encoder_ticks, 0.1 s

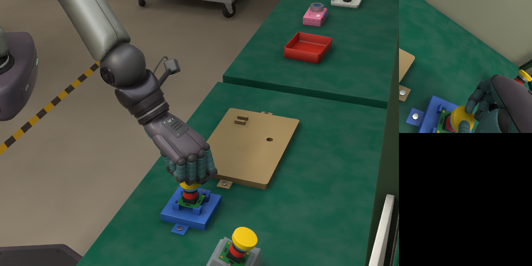R joints 41 35 4 110 6 -2 -9, 478 -304 870, 0 -1 -100, 81 -58 1, 4, tips 18 33 106, 18 61 107, 6 44 75, -10 40 66, -21 39 60. Torso joints 657. Camera 471 -1248 1577, 2 84 -54, 100 -5 -3
2519,2442,2091,3298,2111,2028,1946,4,18,33,106,18,61,107,6,44,75,-10,40,66,-21,39,60,657

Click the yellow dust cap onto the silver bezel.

2520,2455,2092,3300,2110,2018,1945,5,18,33,107,18,60,108,6,43,74,-10,40,67,-21,40,60,656
